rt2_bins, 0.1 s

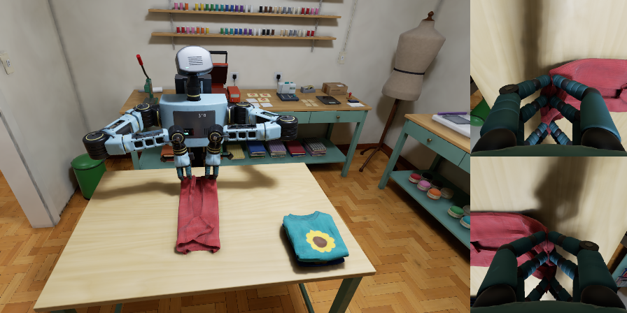R 281 -50 84, 0 11 -99, -100 0 0, 0, tips 18 -10 128, 19 6 127, -19 8 128, -19 -8 128. L 282 63 83, 0 -12 -99, 100 -1 0, 0, tips 18 11 128, 19 -5 127, -19 -8 128, -19 7 128. Base. Camera 1242 20 788, -84 14 -53, 14 99 4

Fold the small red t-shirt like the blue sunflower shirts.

0 128 128 128 128 128 128 255 128 128 128 128 128 128 128 128 128 128 128 128 128 128 128 128 128 128 255 128 128 128 128 128 128 128 128 128 128 128 128 128 128 128
